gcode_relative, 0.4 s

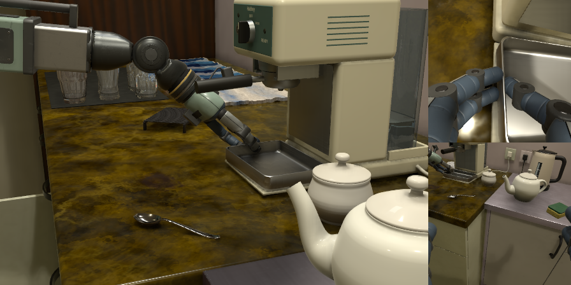R 626 -88 192, 26 95 -18, 96 -22 18, 126, tips 0 -75 146, 12 74 147, -12 74 147. L 492 658 32, 53 49 -69, 81 -52 25, 0, tips 0 11 146, 12 -5 146, -12 -7 146. Camera 1025 -84 314, -61 73 -29, 77 64 -1

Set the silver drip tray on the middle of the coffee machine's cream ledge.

T2 G91 G1 X0.0 Y0.0 Z0.0 A0.0 B0.0 C0.0 S22.3
T2 M100 (thumb) 0.0 11.6 -0.5
T2 M100 (index) 0.0 -12.2 0.1
T2 M100 (middle) 0.0 -12.9 0.0
